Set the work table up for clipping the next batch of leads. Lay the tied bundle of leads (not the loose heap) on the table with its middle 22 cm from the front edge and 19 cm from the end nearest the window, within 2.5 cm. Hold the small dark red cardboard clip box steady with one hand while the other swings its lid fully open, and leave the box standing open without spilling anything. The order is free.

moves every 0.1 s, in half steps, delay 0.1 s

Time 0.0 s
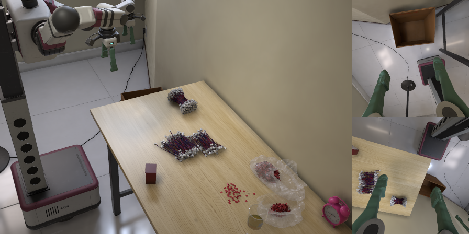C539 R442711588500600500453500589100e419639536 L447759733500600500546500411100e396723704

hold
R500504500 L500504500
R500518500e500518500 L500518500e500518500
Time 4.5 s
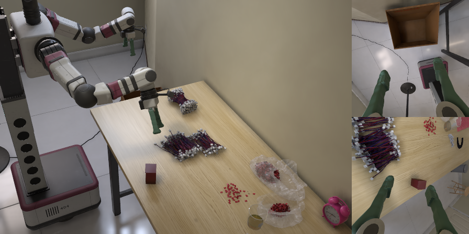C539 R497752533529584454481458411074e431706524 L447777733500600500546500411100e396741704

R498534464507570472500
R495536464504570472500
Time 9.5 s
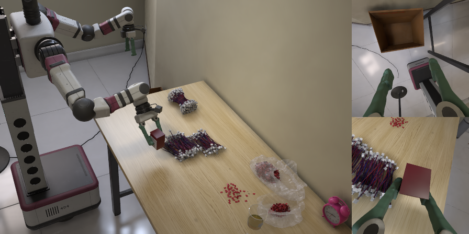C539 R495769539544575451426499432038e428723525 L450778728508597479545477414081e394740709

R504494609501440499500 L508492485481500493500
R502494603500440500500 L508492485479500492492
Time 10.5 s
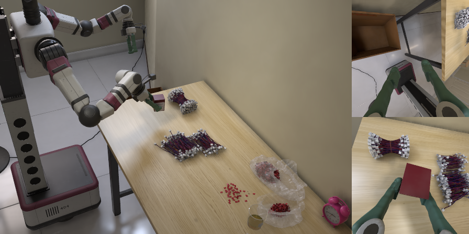C539 R493767597562576520531500405038e430738534 L454771720521581445540442429049e391737717

R474498596500440500500 L504474486481500493500
R470498595501440501500 L502472487481498493485
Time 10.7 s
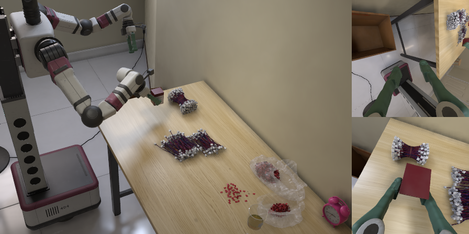C539 R491767607556576534552500414038e432742539 L455769718523576440539436434041e390736718

R467498595501440501500 L503474489481498493500
R465496596500440500500 L502472490479500492484
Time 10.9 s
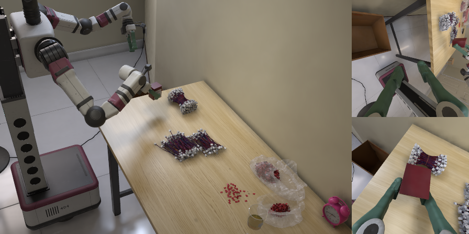C539 R488766618547576546570500428038e433747546 L455766717525571434538430439032e389736720

R464496595500440500500 L501468489479500492500
R463498593500440500500 L499468490481500493485
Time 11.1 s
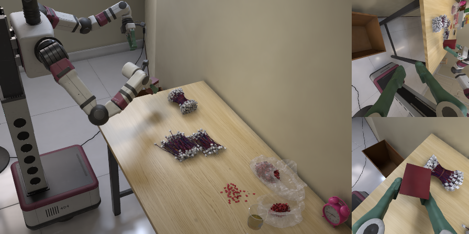C539 R484766629535576555584500446038e435751554 L455763716527565429536425444022e388735721

R461498592500440500500 L500468492481500493500
R459496591500440500500 L501468489481500493488
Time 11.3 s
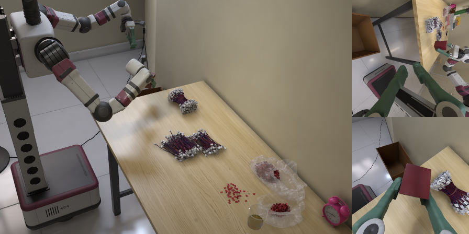C539 R480766639522576562594501466038e437754564 L455759714529559425534420450012e387735722

R453496591500440500500 L499480484485500495500
R447496591501440499500 L498492480490500498500
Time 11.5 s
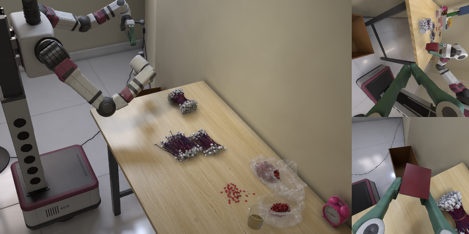C539 R477766647511576564599501483038e439755575 L456757714530554422532417455000e386734724

R442496591501440499500 L500504479494500500500
R440496589500440500500 L500510479
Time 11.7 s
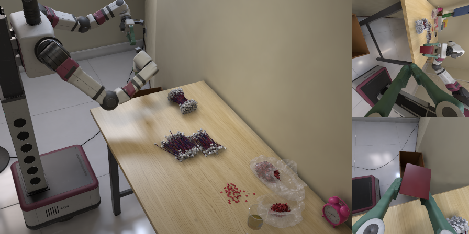C539 R470765659492575565599501512038e440754586 L455755711531549419531414459000e385736724

R443498589500440500500 L500512482
R445498588500442500500 L499510484
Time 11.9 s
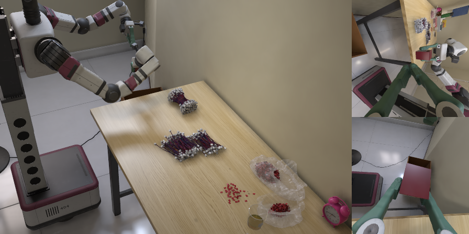C539 R464765670477575561594501534038e441752597 L455756709531549418531414460000e385738722

R445496582501444499500 L499508487
R450496575501448499500 L499508487
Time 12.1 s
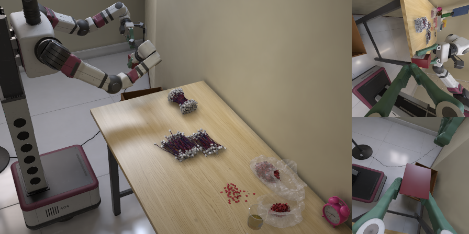C539 R458765679463575555584501555038e441747608 L455757707531549418531414460000e385739721

R465498553499464499500 L499506490
R479498530499480499500 L499502493
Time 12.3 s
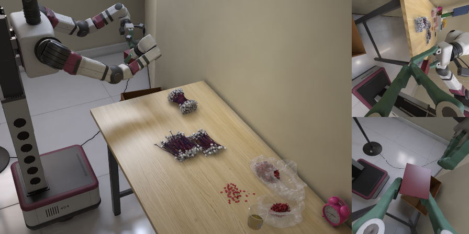C539 R452765688453575546571501571038e442740618 L455758706531549418531414460000e384741721

R492498512501492499500
L500500497
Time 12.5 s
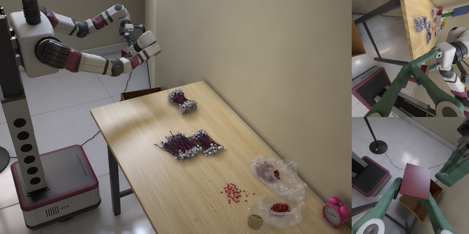C539 R449765691450576542565501576038e442736623 L455758705531549418531414460000e384741720

hold
hold
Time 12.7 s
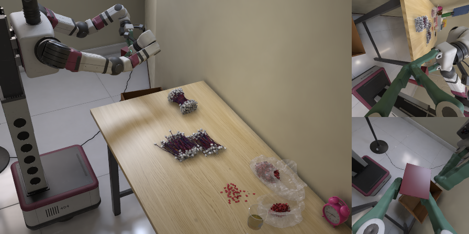C539 R449764692449576541563500577038e442735623 L455759705531549418531414460000e384741720

hold
hold
L492498488
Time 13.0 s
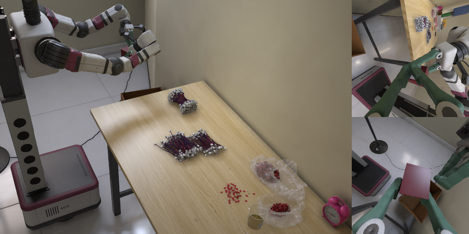C539 R449764692449576541564500577038e442735623 L455759705531549418531414460000e384741720

L484496479
L484498479
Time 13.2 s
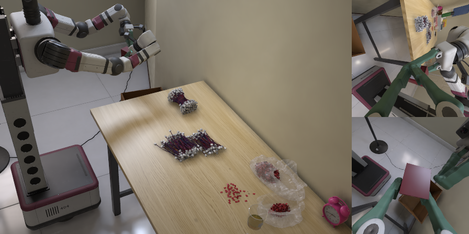C539 R449764692449576541564500577038e442735623 L455758704531549418531414460000e383742720

L487498485
L491498490
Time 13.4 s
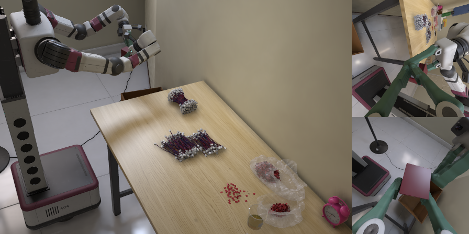C539 R449764692449576541564500577038e442735623 L453758702531549418531414460000e381745719

L496496496
L499490499
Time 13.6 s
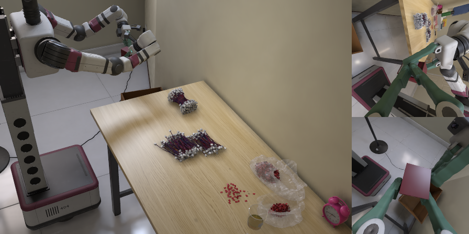C539 R449764692449576541564500577038e442735623 L452758701531549418531414460000e380746719

L499484499
L499482499
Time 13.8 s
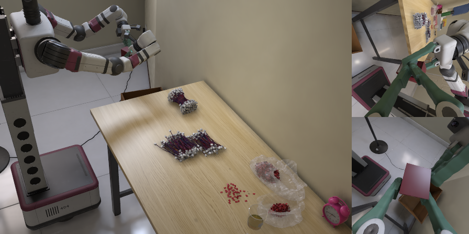C539 R449764692449576541564500577038e442735623 L452757700531549418531414460000e380746719

L500480500
L500482500
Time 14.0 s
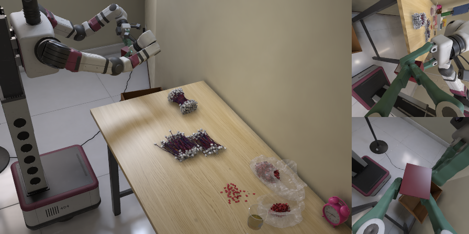C539 R449764692449576541564500577038e442735623 L452755700531549418531414460000e380746720

L500484500
L500484500
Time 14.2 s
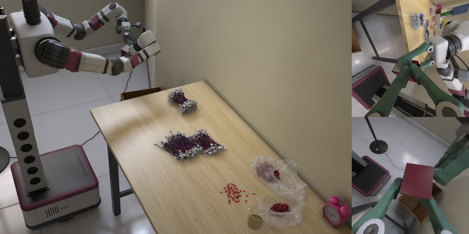C539 R449764692449576541564500577038e442735623 L452753700531549418531414460000e380745720

L497484497
L491484487
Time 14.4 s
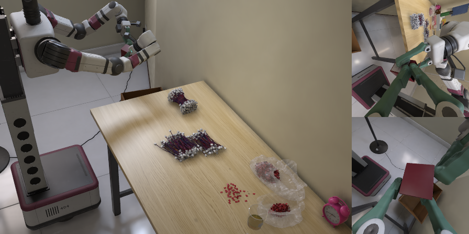C539 R449764692449576541564500577038e442735623 L452751700531549418531414460000e380744721

L484484479
L481486476
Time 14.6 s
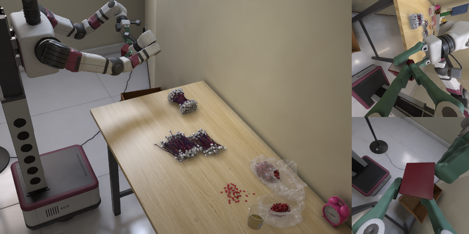C539 R449764692449576541564500577038e442735623 L451750699531549418531414460000e380745721

L483490478
L481494476
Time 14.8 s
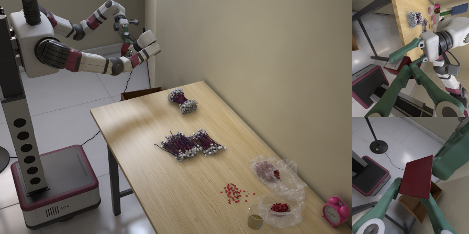C539 R449764692449576541564500577038e442735623 L449748697531549418531414460000e378746721

L481496476
L485498484
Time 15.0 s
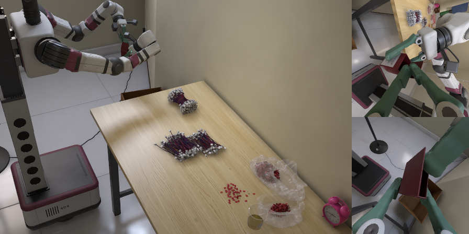C539 R449764692449576541564500577038e442735623 L447747695531549419531414460000e377748720

L492502491
L493504493
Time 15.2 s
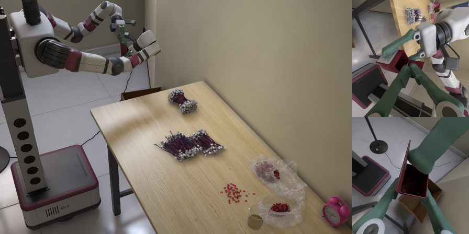C539 R449764692449576541564500577038e442735623 L445747692531549419531414460000e375750720

L493504493500502500500
L495504494
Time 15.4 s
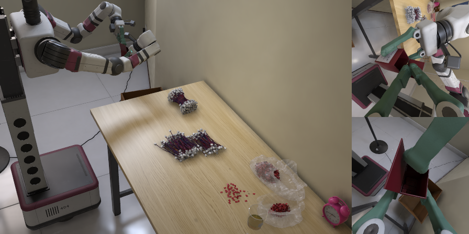C539 R449764692449576541564500577038e442735623 L445747692531549418531414460000e375750719

L496502496
hold
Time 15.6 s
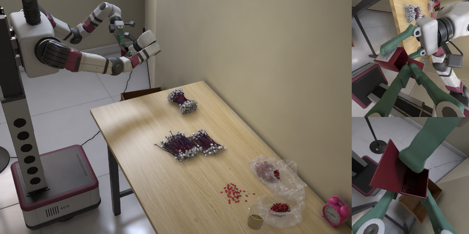C539 R449764692449576541564500577038e442735623 L444748691531549418531414460000e375751719

hold
hold
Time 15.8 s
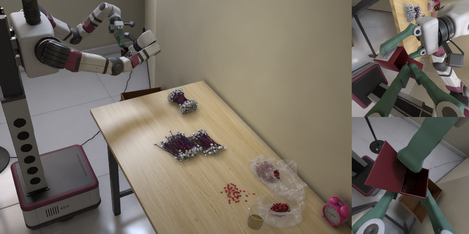C539 R449764692449576541564500577038e442735623 L443748691531549418531414460000e374751719

L499486517
L494470535
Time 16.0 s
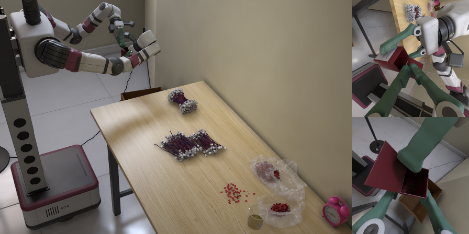C539 R449764692449576541564500577038e442735623 L444748691531549418531414460000e374751719

R500500500 L476462554
R500500497500502500500 L457462563
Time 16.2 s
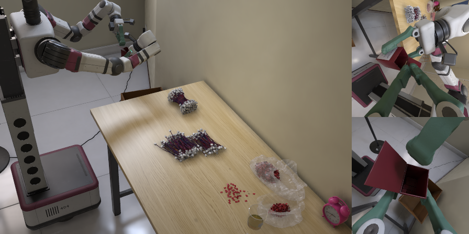C539 R449764692449576542564500577038e442735623 L443746693531549418531414460000e374748723

R509500483500510500500 L436474555
R523500466500522500500 L423490540
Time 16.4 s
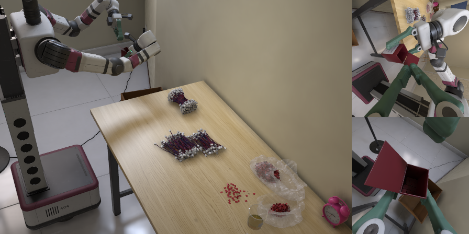C539 R449764692450576542564500577038e442736623 L439741701531549418531414460000e369743730

R537502442500538500500 L434498525
R549502423500550500500 L457498515
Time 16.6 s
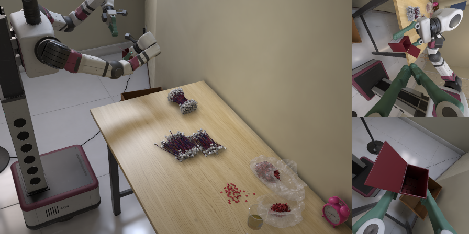C539 R451764689453576546570500571038e442740619 L430739706531549418531414460000e360741735

R555504415501556501500 L480500505
R557504414501558501500
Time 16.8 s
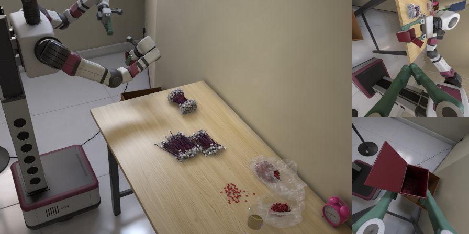C539 R457765681463576554582500557038e441747610 L425739708531549418531414460000e354739738

R557504414499556501500 L500500500
R557502414499556501500
